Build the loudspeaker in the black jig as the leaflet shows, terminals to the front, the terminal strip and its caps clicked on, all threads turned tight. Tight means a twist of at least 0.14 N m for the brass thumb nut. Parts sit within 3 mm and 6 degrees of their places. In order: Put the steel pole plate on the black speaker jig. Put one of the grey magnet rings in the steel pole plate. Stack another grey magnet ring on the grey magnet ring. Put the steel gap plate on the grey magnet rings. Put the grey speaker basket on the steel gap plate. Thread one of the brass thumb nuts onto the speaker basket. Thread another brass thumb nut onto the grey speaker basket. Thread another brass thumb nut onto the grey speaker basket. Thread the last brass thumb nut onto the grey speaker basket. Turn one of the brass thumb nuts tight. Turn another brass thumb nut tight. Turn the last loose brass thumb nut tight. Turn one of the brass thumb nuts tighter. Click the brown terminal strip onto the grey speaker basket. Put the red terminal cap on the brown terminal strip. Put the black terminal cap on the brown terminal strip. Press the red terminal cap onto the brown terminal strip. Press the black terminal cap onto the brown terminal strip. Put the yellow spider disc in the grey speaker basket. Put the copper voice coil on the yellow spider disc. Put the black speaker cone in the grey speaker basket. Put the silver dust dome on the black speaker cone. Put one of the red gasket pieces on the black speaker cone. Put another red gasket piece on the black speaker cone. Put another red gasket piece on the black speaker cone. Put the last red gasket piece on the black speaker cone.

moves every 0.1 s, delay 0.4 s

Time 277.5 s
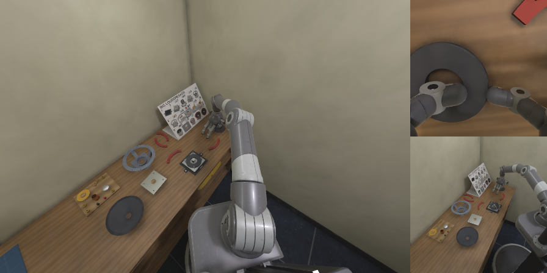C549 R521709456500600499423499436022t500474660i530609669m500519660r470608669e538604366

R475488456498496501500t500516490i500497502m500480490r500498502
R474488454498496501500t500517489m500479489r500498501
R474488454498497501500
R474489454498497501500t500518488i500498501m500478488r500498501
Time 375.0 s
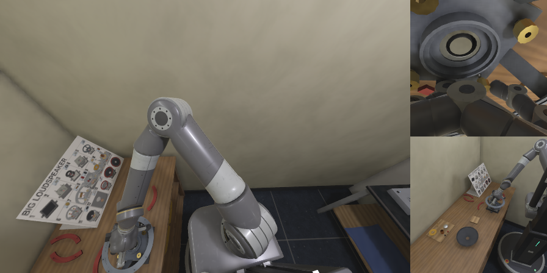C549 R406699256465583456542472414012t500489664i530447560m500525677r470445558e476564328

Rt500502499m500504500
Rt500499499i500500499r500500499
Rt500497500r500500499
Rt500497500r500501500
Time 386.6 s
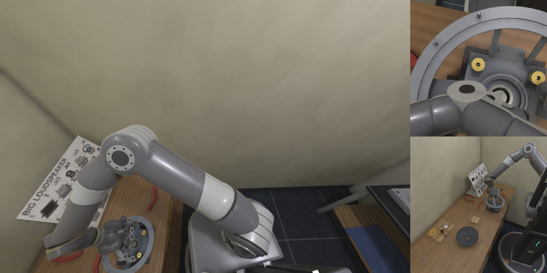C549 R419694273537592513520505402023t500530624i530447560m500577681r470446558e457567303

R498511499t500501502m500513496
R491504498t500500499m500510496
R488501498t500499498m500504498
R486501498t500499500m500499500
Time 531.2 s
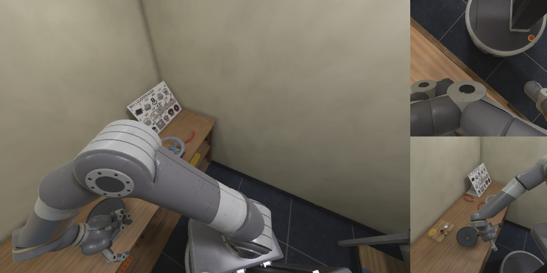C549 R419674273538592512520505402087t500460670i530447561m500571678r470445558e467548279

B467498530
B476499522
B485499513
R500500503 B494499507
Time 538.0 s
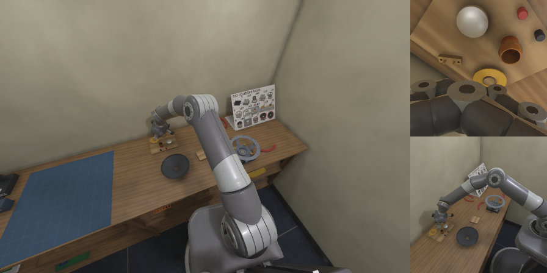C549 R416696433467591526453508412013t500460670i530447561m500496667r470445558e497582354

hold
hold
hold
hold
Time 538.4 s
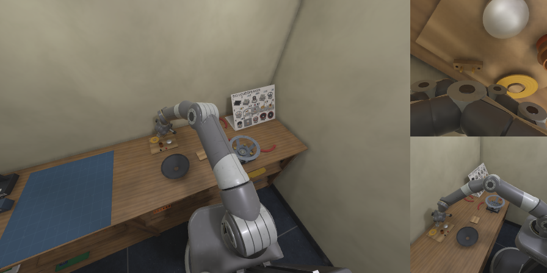C549 R415702437465590527452508412013t500460670i530447561m500496667r470445558e497589356

hold
hold
R500499499
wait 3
R499507500499500501500t500498499
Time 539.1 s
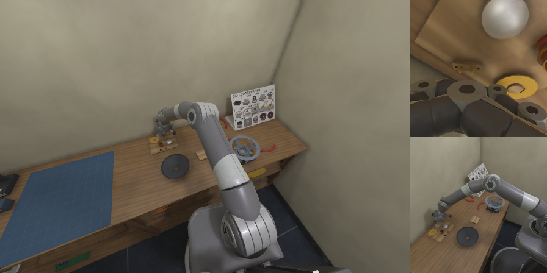C549 R415702436465590527452508412013t500460670i530447561m500496667r470445558e497588356

R499512499498499501500
R500512499498499501500
R500508500t500500499
R501505500t500501499
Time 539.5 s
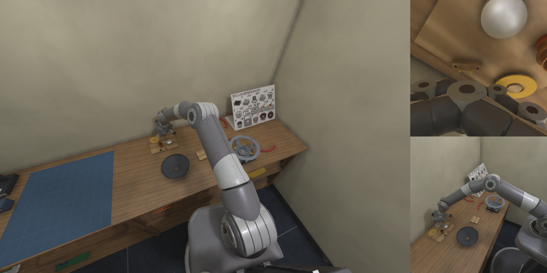C549 R415704436464590526452507412014t500459669i530447561m500496667r470445558e497589357

R501503501
Rt500501499
Rt500502499
hold
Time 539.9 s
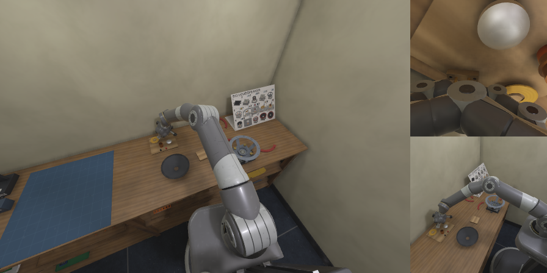C549 R415707436464590525453505412014t500459668i530447561m500496667r470445558e498593358

hold
Rt500506499
Rt500506499
Rt500506499
Rt500506499m500499499
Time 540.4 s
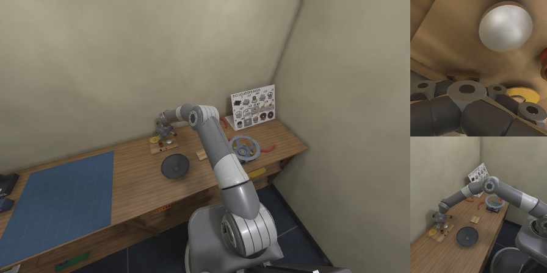C549 R415707436464590525453505412012t500461667i530447561m500496667r470445558e498593358

Rt500506499
Rt500506499m500497498
Rt500506499
Rt500506499
hold
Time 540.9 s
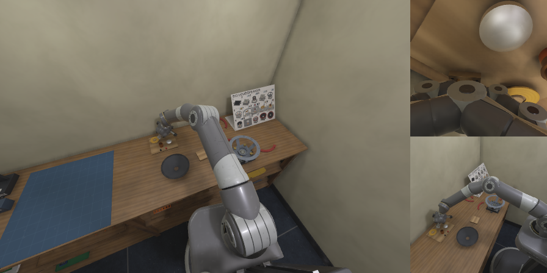C549 R415707436464590525453506412008t500466666i530447561m500498668r470445558e498593358

hold
R500499500
R500496500
R500491500
R500488500
R500492500
hold
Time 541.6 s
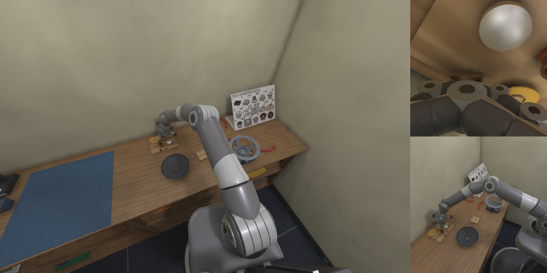C549 R415707436464590525453505412008t500468667i530447561m500499669r470445558e498592358

hold
hold
hold
R506488499498504500500
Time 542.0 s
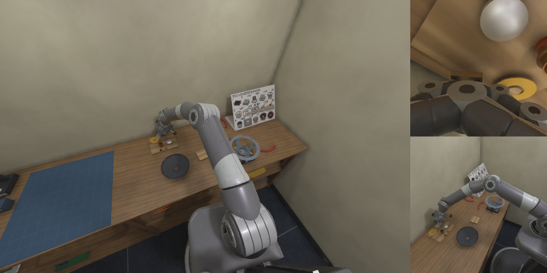C549 R415703436464590525453505412008t500468667i530447561m500499669r470445558e499590358

R513477497495509501500
R527470493490517501500
R539472489485524501500
R544473488483528501500
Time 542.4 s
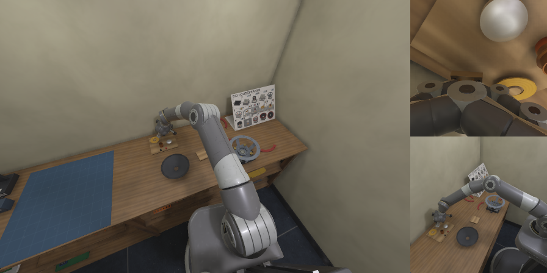C549 R417700436464590525449503414008t500468667i530447561m500499669r470445558e499589357

R545475487482529501500
R546477487482530500500e512472487
R548479487483532498500e509474486
R548483486483533497500e509479487
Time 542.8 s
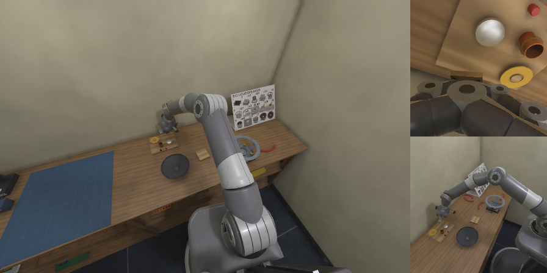C549 R431689432469593519425488435008t500468667i530447561m500499669r470445558e506574353

R549486486483533497500
R550489486484534496500
R551492486485534494500
R551496486485534493500
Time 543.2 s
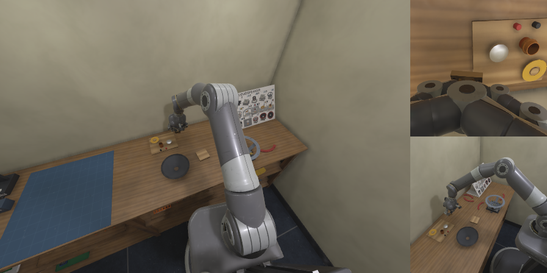C549 R455680425477597507403478488008t500468667i530447561m500499669r470445558e512563347

R551498486486535492500
R551500486487535491500
R551500486487535490500
R551500486488535489500
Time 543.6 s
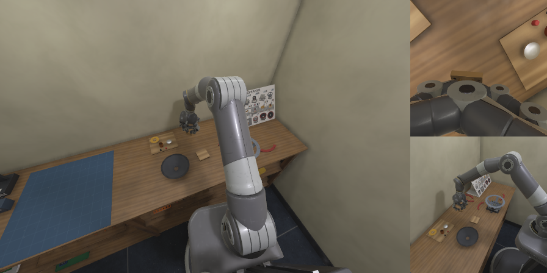C549 R474677419484599497407486535008t500468667i530447561m500499669r470445558e515556343

R551501486489536488500
R551501486490535487500
R551501486491534486500
R551501486492534485500
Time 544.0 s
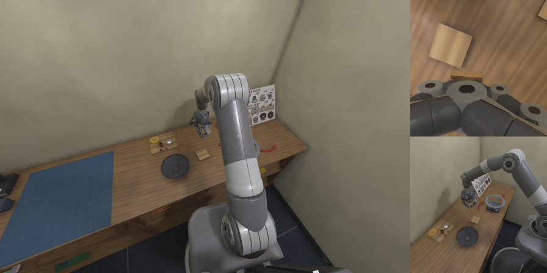C549 R499676412494598484444510582008t500468667i530447561m500499669r470445558e516554341

R550500486493534484500
R550500486493534483500
R551500486494533482500
R551501486495532481500
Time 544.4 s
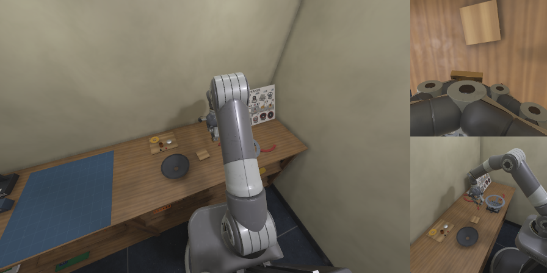C549 R519677406501597474490526596008t500468667i530447561m500499669r470445558e516555342

R550501486496532481500
R550500486496532480500
R550501486497531478500
R550503485498530477500e494520514
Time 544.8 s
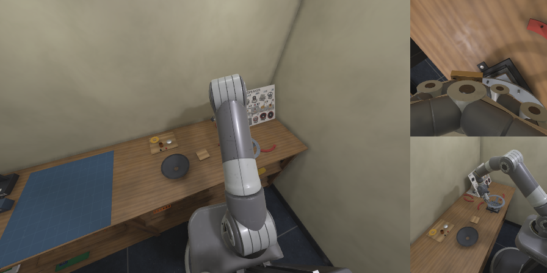C549 R541677399509592463546529584008t500468667i530447561m500499669r470445558e516558345

R546506486499528479500e495523515
R533520487499518485500e498523514
R519535488499508492500e500522513
R510536486e499516509
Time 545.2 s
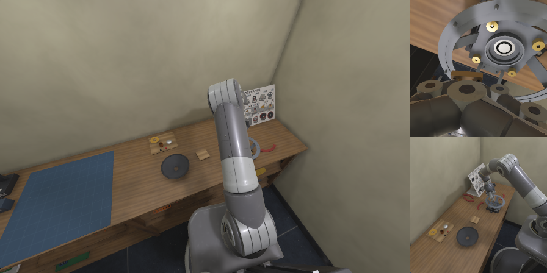C549 R566677392518585451589507545008t500468667i530447561m500499669r470445558e515566350

R506528485
R504519486
R504514489
R502507494
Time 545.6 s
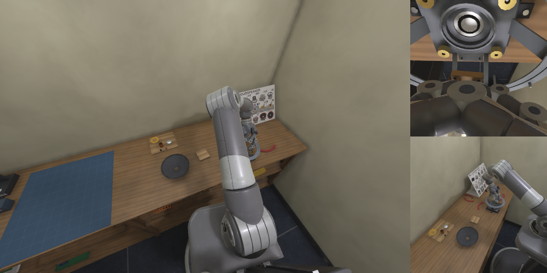C549 R574691386520583448594498533008t500468667i530447561m500499669r470445558e515575355

R501502498
hold
hold
R500501500502501500500
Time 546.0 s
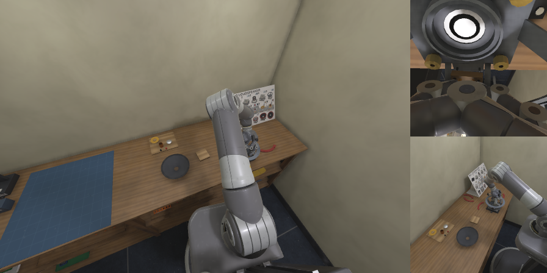C549 R576696382521583448594498534008t500468667i530447561m500499669r470445558e515577356

R499502499503501499500
R499502499
R500502500
R501503499
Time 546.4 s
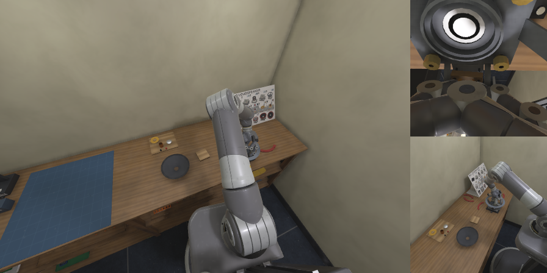C549 R576696382520584449594497533008t500468667i530447561m500499669r470445558e515576356

hold
R500502499
R500502499
R500502499
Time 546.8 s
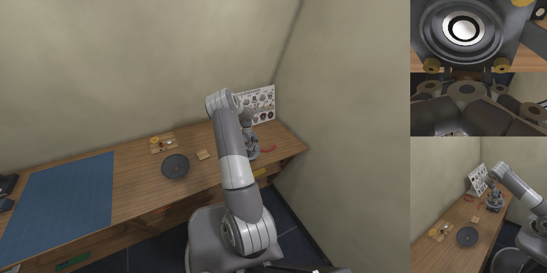C549 R576697382521584450594496533008t500468667i530447561m500499669r470445558e514576356

hold
hold
Rt500493502i500500499m500496498r500500499
Ri500500499r500500499
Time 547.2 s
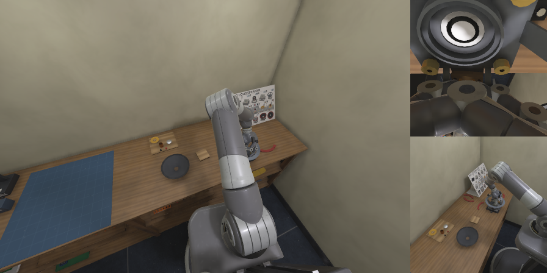C549 R576698382521584450594496533008t500469666i530447561m500500669r470445558e515576356

Rt500493502i500501500r500501500
Rt500493502i500501500m500496497r500501500
hold
Rt500495501i500500499m500496497
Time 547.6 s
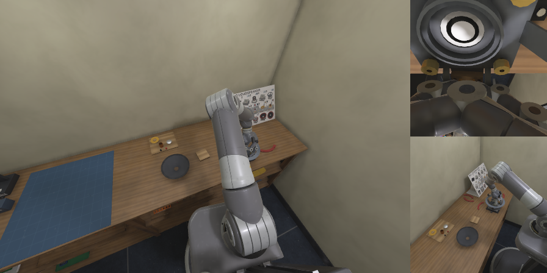C549 R576698382521584450594496533008t500467667i530446561m500499669r470445558e515576356

Rt500496500m500496498r500500499
hold
Rt500497500
Rt500497500
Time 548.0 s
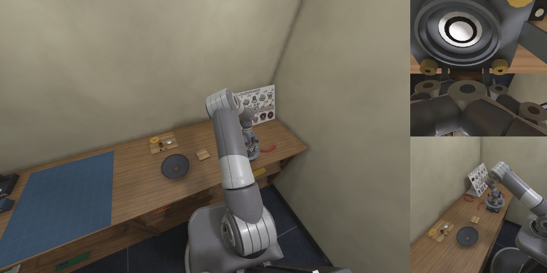C549 R576698382521584450594496533008t500466667i530447561m500498668r470445558e515577356

Rt500496500
Rt500495501
Rt500493502
Rt500492502
